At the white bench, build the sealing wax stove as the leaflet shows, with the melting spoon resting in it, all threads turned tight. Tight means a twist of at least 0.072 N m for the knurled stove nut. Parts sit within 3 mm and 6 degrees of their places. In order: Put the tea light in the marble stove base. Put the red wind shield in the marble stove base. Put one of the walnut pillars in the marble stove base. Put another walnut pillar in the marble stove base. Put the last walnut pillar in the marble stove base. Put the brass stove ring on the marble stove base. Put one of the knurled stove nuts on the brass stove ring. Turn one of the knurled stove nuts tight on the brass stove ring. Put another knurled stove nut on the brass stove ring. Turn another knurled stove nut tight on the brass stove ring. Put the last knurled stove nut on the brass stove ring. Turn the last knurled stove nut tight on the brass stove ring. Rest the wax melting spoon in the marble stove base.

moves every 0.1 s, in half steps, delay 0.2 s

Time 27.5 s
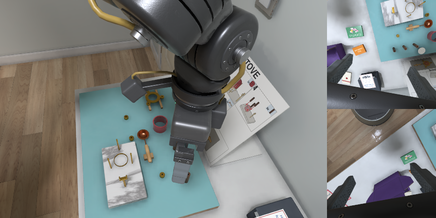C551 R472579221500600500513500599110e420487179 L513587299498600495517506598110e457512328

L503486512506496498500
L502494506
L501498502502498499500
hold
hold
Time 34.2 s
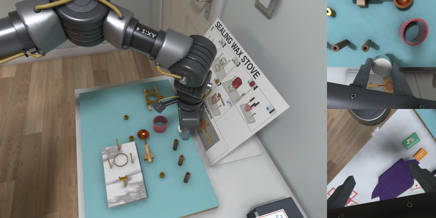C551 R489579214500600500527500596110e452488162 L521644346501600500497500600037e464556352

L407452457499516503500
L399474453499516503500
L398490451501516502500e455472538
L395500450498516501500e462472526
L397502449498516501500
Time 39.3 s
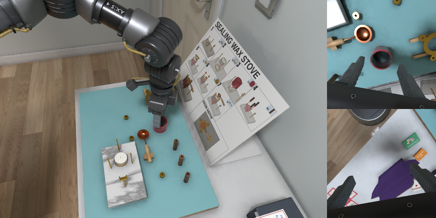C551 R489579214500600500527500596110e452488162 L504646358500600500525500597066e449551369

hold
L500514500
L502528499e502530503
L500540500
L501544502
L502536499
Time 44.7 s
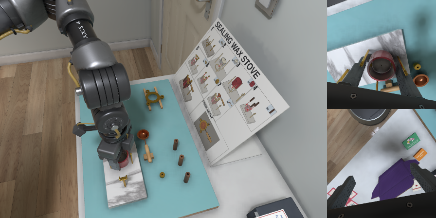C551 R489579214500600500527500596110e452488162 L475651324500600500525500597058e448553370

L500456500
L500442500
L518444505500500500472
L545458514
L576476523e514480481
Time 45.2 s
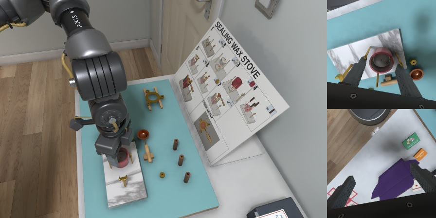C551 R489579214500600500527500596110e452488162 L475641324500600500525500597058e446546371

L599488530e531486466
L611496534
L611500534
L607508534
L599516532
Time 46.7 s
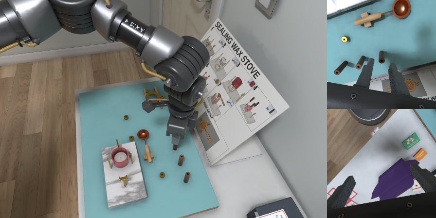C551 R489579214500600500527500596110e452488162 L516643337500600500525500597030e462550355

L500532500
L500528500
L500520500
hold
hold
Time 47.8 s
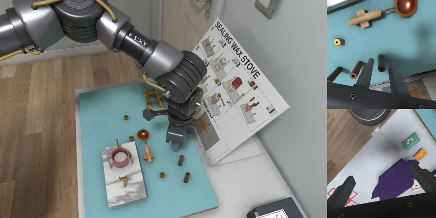C551 R489579214500600500527500596110e452488162 L516651337500600500525500597028e463555354

hold
L500490500
L500474500500500500495
L497450499500500500504
L492424495
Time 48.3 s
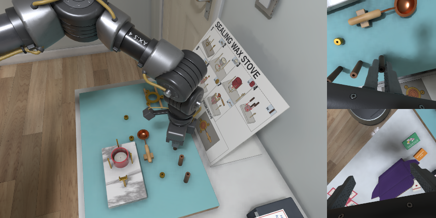C551 R489579214500600500527500596110e452488162 L516650337500600500525500597012e463554354

L480406491
L462402484e470432516
L440414476
L419434469
L404458464e453462534
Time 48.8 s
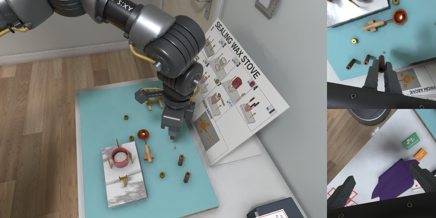C551 R489579214500600500527500596110e452488162 L509627334501600500525500597012e456539359

L396478459e458464527
L392492457e462476526
L391500455e470490524
L397504456e477494517
L407508462e486498511
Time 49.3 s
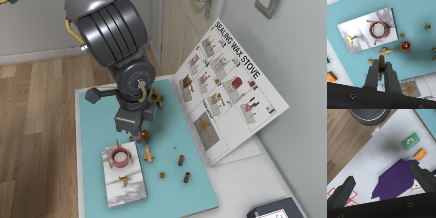C551 R489579214500600500527500596110e452488162 L486621325501600500525499597012e446532366

L431512473
L460518482
L482518490
hold
hold
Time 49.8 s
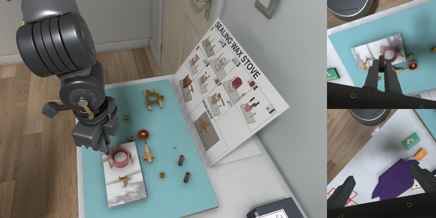C551 R489579214500600500527500596110e452488162 L469624318500600500525500597012e443532368

hold
hold
L500504500
L500510500
L500512500
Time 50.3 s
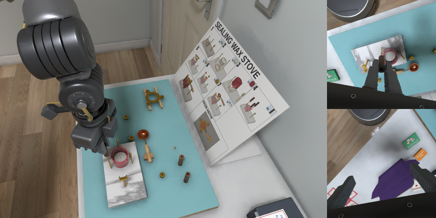C551 R489579214500600500527500596110e452488162 L468625317500600500525500597012e444533368

L498510501499500498500
L498510501
L497510499
L499510498501500497500
L500512500
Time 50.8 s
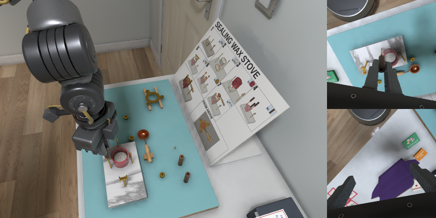C551 R489579214500600500527500596110e452488162 L468628318501600499525501597012e444535369

L500512500
L500510500
L500510500
L500510500
hold
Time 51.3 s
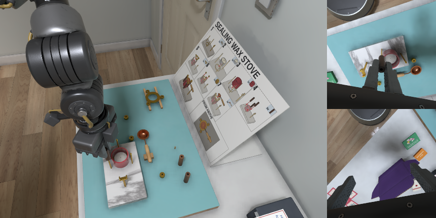C551 R489579214500600500527500596110e452488162 L468631318502600499525500597012e445537369

hold
hold
L498514501
L498530501
L500542500
L500548500
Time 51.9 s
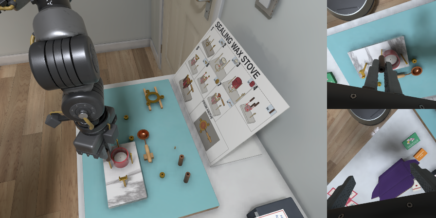C551 R489579214500600500527500596110e452488162 L468633318502600500525500597012e446539369

L499548498
L499542498
L500528500e508516495
L500516500500500500510
L500506500
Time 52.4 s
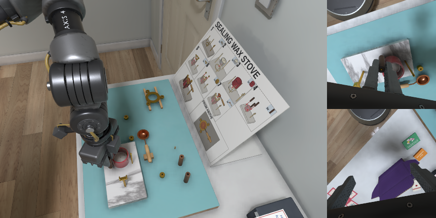C551 R489579214500600500527500596110e452488162 L468644317502600500525500597012e449547369

hold
hold
L500498500
L500484500
L503468501
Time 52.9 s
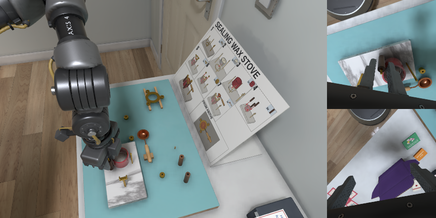C551 R489579214500600500527500596110e452488162 L468646318502600500525500597022e450548368

L515458502
L534460502500500500508
L568472507
L597484512e522488474
L613492514501500502500e533492463
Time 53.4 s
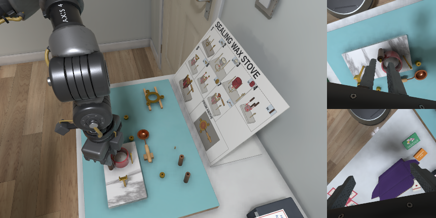C551 R488579214500600500527500596110e452488162 L473638318502600499525500597031e449543367

L617496513501500502500e541496453
L619500512e547506447
L617504513500500500500e550510440
L610514513
L597522512
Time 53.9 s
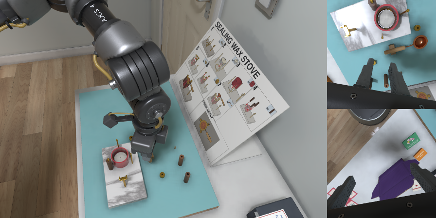C551 R489579214500600500527500596110e452488162 L499636321500600499525500597030e457542358

L566528508502500499500
L534528505
L511520502
hold
hold
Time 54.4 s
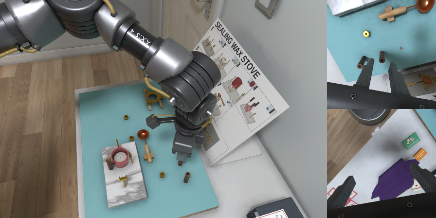C551 R489579214500600500527500596110e452488162 L520642324499600500525500597030e467548345

hold
L502500499
L502506499
L500518500
L500528500
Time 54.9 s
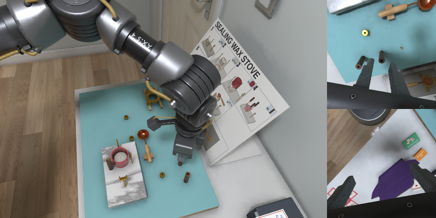C551 R489579214500600500527500596110e452488162 L520643324500600500525500597030e467549345

L500534500
L500532500
L500524500
L500512500
L500504500
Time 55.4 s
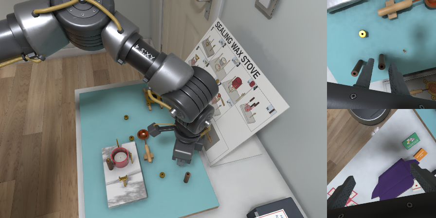C551 R489579214500600500527500596110e452488162 L520651324500600500525500597030e468554345

hold
L500500500500500500477
hold
hold
hold
hold
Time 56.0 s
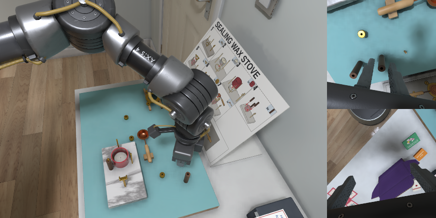C551 R489579214500600500527500596110e452488162 L520651324500600500525500597021e469554345

hold
L500498500
L500484500
L498466501
L496438500e490454504
L489418502e484440508
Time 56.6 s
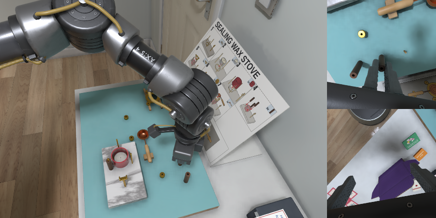C551 R489579214500600500527500596110e452488162 L520650324500600500525500597013e468554345

L474404504e470432524
L455406507e460436537
L430420513e448444552
L412442518e440458562
L399466519e435476569
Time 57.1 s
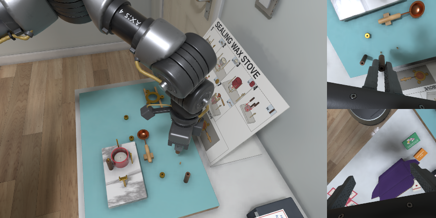C551 R489579214500600500527500596110e452488162 L515630325501600500525500597013e462539350

L394484520e434488568
L390496520e431498570
L391502519e433504563
L400506518e440510555
L417510515e450510544
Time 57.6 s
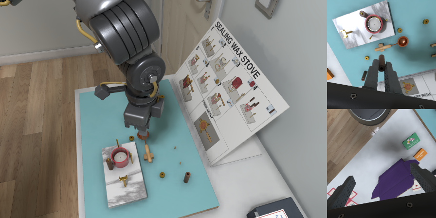C551 R489579214500600500527500596110e452488162 L487621330501600500525500597013e442533370

L447514510
L474518504
L491514501
hold
hold
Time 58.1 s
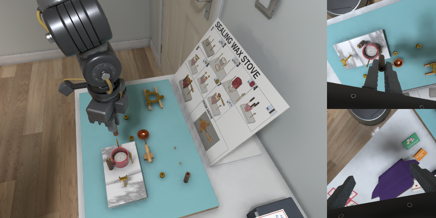C551 R489579214500600500527500596110e452488162 L472625333500600500525500597013e435536376

hold
L500500500
L502504499
L502510499
L500512500
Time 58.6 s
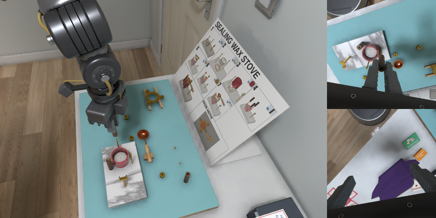C551 R489579214500600500527500596110e452488162 L472625333500600500525500597013e435536376

L500510500
L500510500
L500510500
L500512500
L499510498
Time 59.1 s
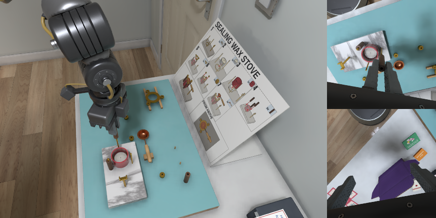C551 R489579214500600500527500596110e452488162 L473627333500600500525500597013e436538376

L499510498
L500510500
L500510500
L500510500
hold
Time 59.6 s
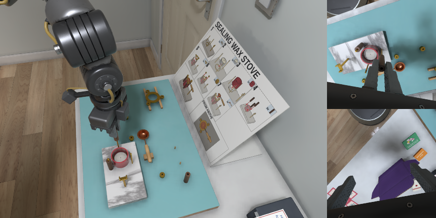C551 R489579214500600500527500596110e452488162 L473630332500600500525500597013e437539376

hold
hold
L500514500
L500530500
L500542500
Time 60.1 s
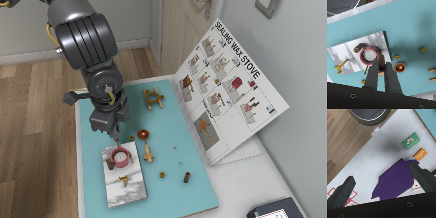C551 R489579214500600500527500596110e452488162 L473632333500600500525500597013e437540376

L500546500
L500548500e512522497
L499542498
L500528500
L500516500500500500510
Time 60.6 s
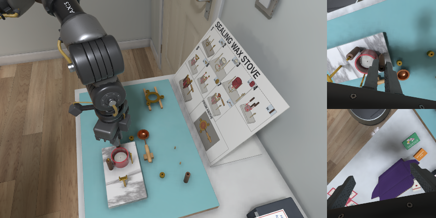C551 R489579214500600500527500596110e452488162 L473643333500600500525500597013e440546376

L500508500500500500509
hold
hold
L499496498
L500484500
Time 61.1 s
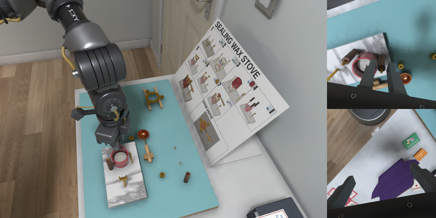C551 R489579214500600500527500596110e452488162 L473646333500600500525500597023e441548376

L502472499
L510462496
L522462491500500500508
L548470479
L574480467
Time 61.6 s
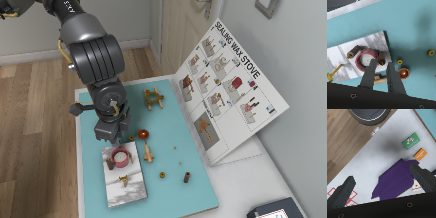C551 R489579214500600500527500596110e452488162 L475639332500600500525500597022e441545375

L592490458e563486439
L598496457e567490430
L600498456e565496426
L596498458
L596502458
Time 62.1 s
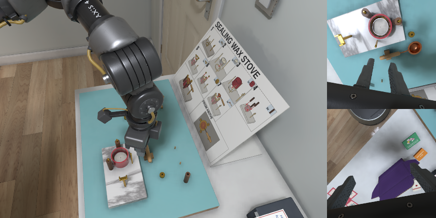C551 R489579214500600500527500596110e452488162 L495637323499600500525500597030e453542363

L598506457
L589516461
L577520465
L550526478
L525526491
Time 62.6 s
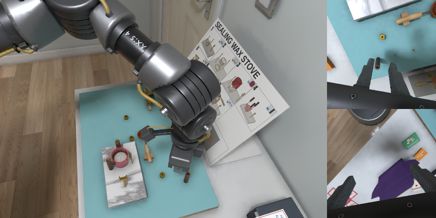C551 R489579214500600500527500596110e452488162 L518639313499600500525500597030e468545343

L507518500
hold
hold
hold
hold
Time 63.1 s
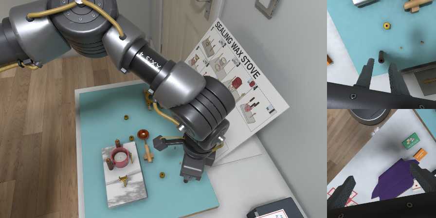C551 R489579214500600500527500596110e452488162 L524643311500600500525500597030e472550335

hold
L500510500
L500522500e502508499
L499534498e503516498
L499536498e506522494
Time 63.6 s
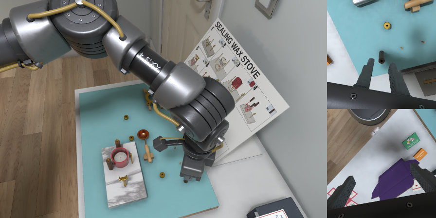C551 R489579214500600500527500596110e452488162 L524644311500600500525500597030e472550335

L500530500e503518498
L501518502
hold
hold
hold
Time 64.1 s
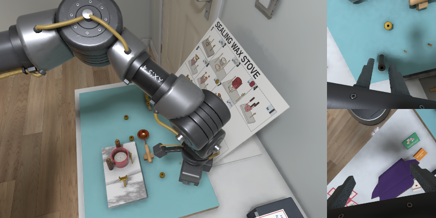C551 R489579214500600500527500596110e452488162 L524651311500600500525500597030e473554334

L500500500500500500478
hold
hold
hold
hold
hold
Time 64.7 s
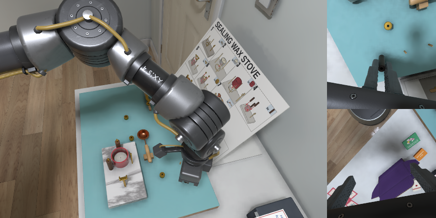C551 R489579214500600500527500596110e452488162 L524651311500600500525500597012e473554334

L500490500
L500474500
L497446499
L493418500
L480400506
L460396511e464426537
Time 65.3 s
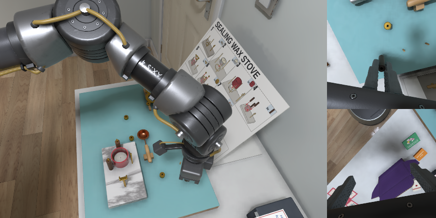C551 R489579214500600500527500596110e452488162 L524646311500600500525500597012e472551335

L435412520e453432556
L412436525e443448571
L396462530e438468582
L388486533e436486583
L390500532e439496576
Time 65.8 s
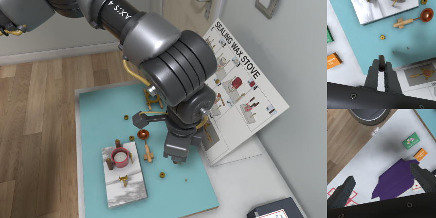C551 R489579214500600500527500596110e452488162 L511623314501600500525500597012e462535347

L401506527
L425512519
L454520513
L479520504
hold
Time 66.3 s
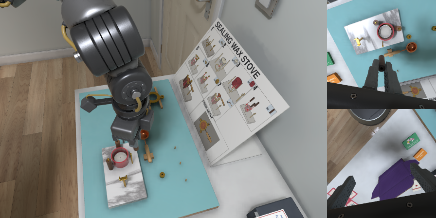C551 R488579214500600500527500596110e452488162 L485623321500600500525500597012e447534366

hold
hold
hold
L498502501
L501506502
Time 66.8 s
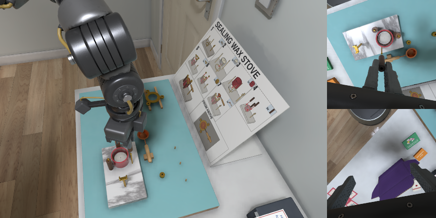C551 R489579214500600500527500596110e452488162 L484625322500600500525500597012e447535366

L500510500
L500512500
L500512500
L500510500
L500510500499500503500
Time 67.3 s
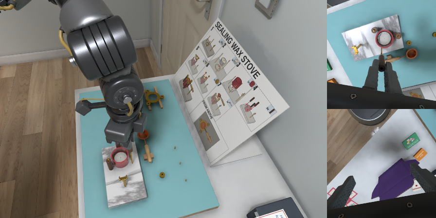C551 R489579214500600500527500596110e452488162 L483627322500600500525500597012e448537366

L499510498
L500512500
L500512500
L500510500
L500510500
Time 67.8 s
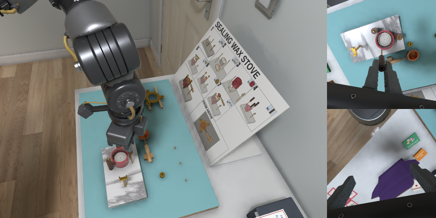C551 R489579214500600500527500596110e452488162 L484630322498600500525501597012e449539366

L500508500
hold
hold
hold
L500512500
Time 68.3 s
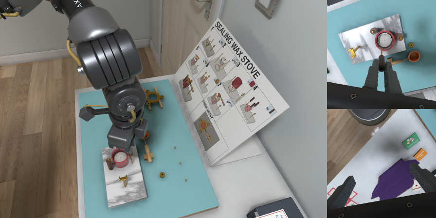C551 R489579214500600500527500596110e452488162 L484632322498600500525501597012e449540366

L500528500
L500542500
L500548500e511524498
L500548500
L500542500
L499530498
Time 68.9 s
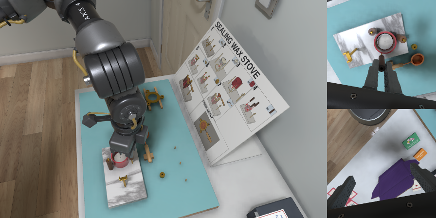C551 R489579214500600500527500596110e452488162 L484639322498600500525501597012e451544366

L499516498501500497510
L499506498
L500502500500500500500
hold
L500496500
